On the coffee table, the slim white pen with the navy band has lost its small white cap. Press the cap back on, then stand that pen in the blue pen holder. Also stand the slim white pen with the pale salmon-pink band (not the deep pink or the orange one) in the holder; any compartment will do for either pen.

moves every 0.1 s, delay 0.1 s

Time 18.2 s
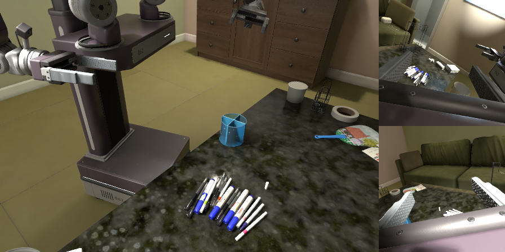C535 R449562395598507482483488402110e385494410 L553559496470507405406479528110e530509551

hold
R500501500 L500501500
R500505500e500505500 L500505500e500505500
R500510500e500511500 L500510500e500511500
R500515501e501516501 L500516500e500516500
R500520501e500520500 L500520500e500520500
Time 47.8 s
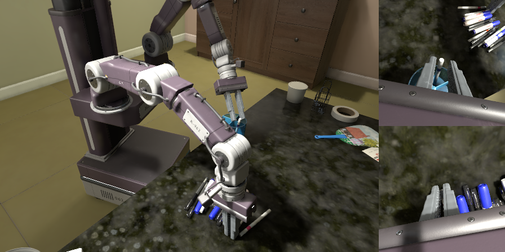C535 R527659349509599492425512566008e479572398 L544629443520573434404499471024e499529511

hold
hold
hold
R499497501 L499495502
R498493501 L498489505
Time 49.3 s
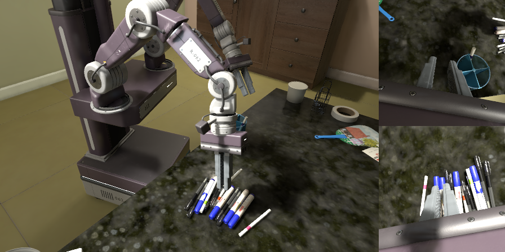C535 R522631368504592461414523546008e473536421 L560618475537572442416499446024e494522527

R500473543485493505500 L528499549501485499500
R501475544486493504500 L527500549501485499500
R502475544486493504500 L526500548501486500500
R503476545486494504500 L525499544500487500500
R504478546486494504500 L519499533500490499500
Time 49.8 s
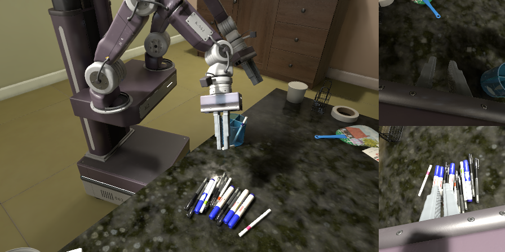C535 R523618389504580440408526529008e469527441 L573618498549573452431499428024e496522534

R505480546486494505500 L512499521501494499500
R506480546485494505500 L505499510501497500500
R507481547485494504500
R507482547485493504500 L500499500
R508483547485493504500
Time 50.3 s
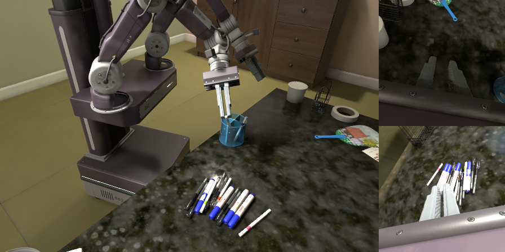C535 R527606416508560420403524509008e471528457 L579618508553573457438499421024e498523537

R509484547484493504500
R509486545484493505500
R510488542484493505500
R510489539483492504500
R511491535483492504500
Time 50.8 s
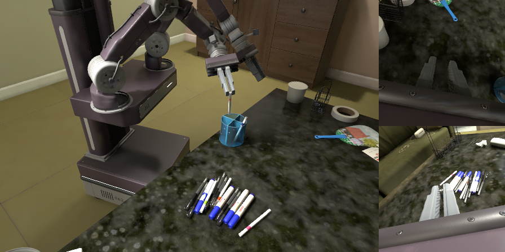C535 R534598440515536408402515489008e476537474 L580618508554573457438499421024e498523536

R511494531484492504500
R512498525485493504500
R511500520486493504500
R510502514489495503500
R507502508493497501500
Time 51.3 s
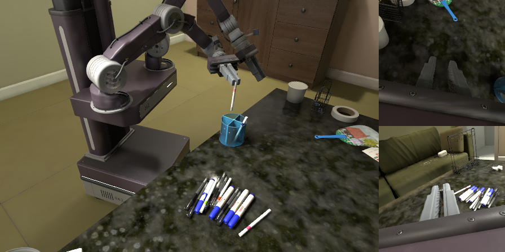C535 R540597454526512404403501474008e480551487 L580618508554573457438499421024e498523536

R504501503497498500500
R501500501
hold
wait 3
R498499499
R498499498 L499499499
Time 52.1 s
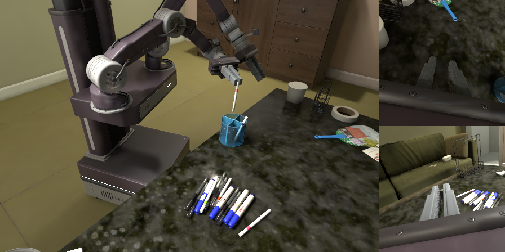C535 R542597455528508404404500472008e481555489 L580618508553573457438499421024e498523536

hold
hold
hold
R499503500
R499509501
R499519502
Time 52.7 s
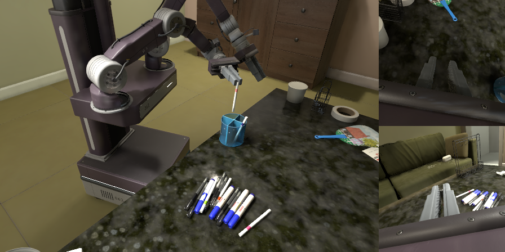C535 R542598455528508404404500472008e482555488 L579618508553573457438499421024e498523536

R499528502
R499535503
R499538503
R499537503
R498534502
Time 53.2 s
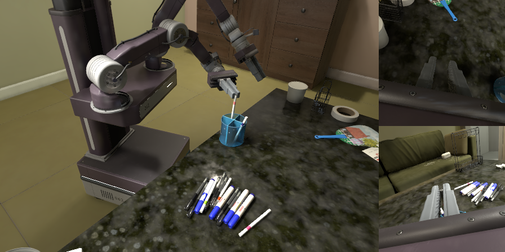C535 R542613456528508404404500472008e485567492 L579618508554573457438499421024e498523536

R498527502
R499519501
R499511500
R499505500
R499502500
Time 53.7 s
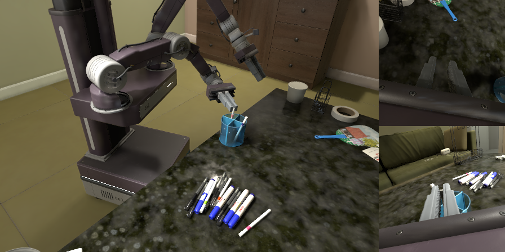C535 R541626457528508404404500472008e486577494 L579618508554573457438499421024e498523536

hold
hold
R499499500500500500516
hold
hold
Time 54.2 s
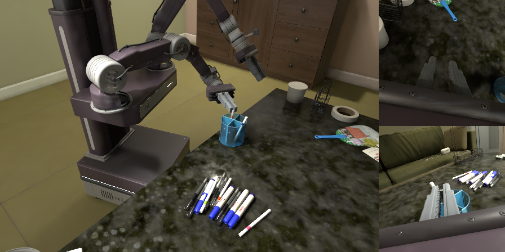C535 R541627458528508404404500472008e486578494 L579618508553573457438499421024e498523536

R500499499
R500498500
R498495503
R496490507
R495480511
